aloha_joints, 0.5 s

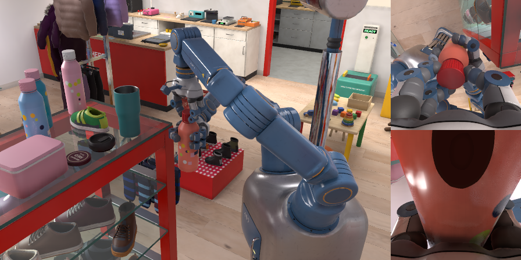R joints -98 -67 -84 143 -39 4 -134, 389 -58 1507, 45 89 -1, -89 45 -1, 28, tips 0 -27 114, 16 23 115, -14 24 116. L joints -7 48 73 76 -51 107 -161, 382 -83 1583, 0 1 -100, 56 -83 -1, 20, tips 0 21 113, 10 -31 117, -30 -12 111. Torso joints 534. Camera 556 914 2033, -18 -88 -45, -98 20 0
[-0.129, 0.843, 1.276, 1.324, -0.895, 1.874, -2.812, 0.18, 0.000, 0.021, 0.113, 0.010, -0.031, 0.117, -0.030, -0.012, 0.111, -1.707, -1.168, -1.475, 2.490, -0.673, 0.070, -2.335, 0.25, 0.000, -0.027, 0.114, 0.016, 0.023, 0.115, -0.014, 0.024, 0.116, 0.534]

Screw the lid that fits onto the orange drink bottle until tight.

[-0.115, 0.862, 1.315, 1.326, -0.902, 1.885, -2.983, 0.04, -0.003, 0.004, 0.102, 0.003, -0.001, 0.099, 0.005, -0.011, 0.107, -1.721, -1.221, -1.467, 2.463, -0.671, 0.134, -2.342, 0.12, 0.000, -0.005, 0.102, 0.014, 0.010, 0.109, -0.015, 0.010, 0.109, 0.534]
